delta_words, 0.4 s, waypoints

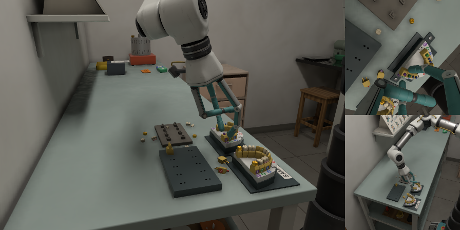R 119 255 547, 32 94 12, 87 -34 37, 49, tips 0 53 154, 17 10 200, -17 10 200. Base. Camera 311, 0 36 93, 100 1 0

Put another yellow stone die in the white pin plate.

R left 3 up 17 near 9 tipnear 1 cw 19 tipleft 2 close 1t500501500i500500500m500500500 B500501500
